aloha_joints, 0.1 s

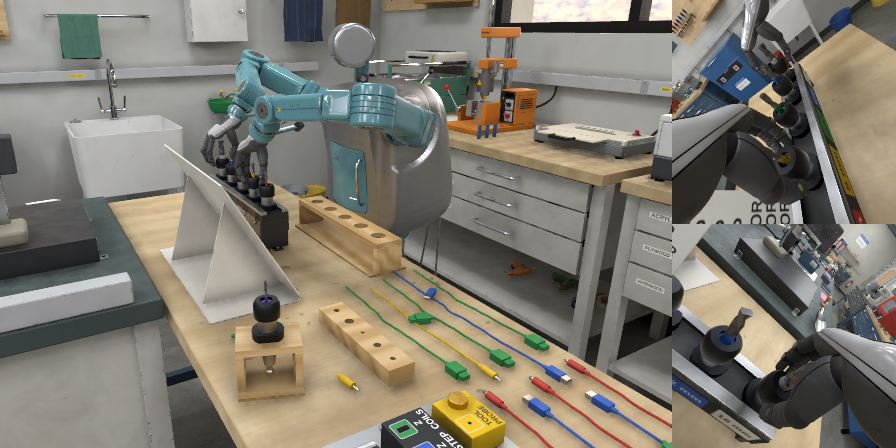R joints 142 53 -123 135 70 -69 85, 464 -206 148, 0 -1 -100, 100 -2 1, 46, tips 15 16 124, 24 77 125, 6 77 125. L joints 122 38 -104 112 105 -47 -1, 465 50 148, 0 1 -100, -32 95 1, 46, tips 15 -16 125, 24 -77 126, 7 -77 125. Torso joints 236. Base. Camera 964 1361 521, -47 -82 -34, -87 50 0
[2.126, 0.663, -1.812, 1.948, 1.836, -0.821, -0.012, 0.47, 0.015, -0.016, 0.125, 0.024, -0.077, 0.126, 0.007, -0.077, 0.125, 2.479, 0.931, -2.139, 2.349, 1.220, -1.202, 1.489, 0.48, 0.015, 0.016, 0.124, 0.024, 0.077, 0.125, 0.006, 0.077, 0.125, 0.236, 0.000, 0.000, 0.000]

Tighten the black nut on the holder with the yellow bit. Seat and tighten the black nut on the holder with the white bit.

[2.246, 0.641, -1.922, 2.079, 1.522, -0.789, 0.629, 0.48, 0.015, -0.016, 0.125, 0.024, -0.077, 0.126, 0.007, -0.077, 0.126, 2.458, 1.061, -2.134, 2.304, 1.315, -0.996, 1.002, 0.48, 0.014, 0.016, 0.124, 0.024, 0.077, 0.125, 0.006, 0.077, 0.125, 0.236, 0.000, 0.000, 0.000]
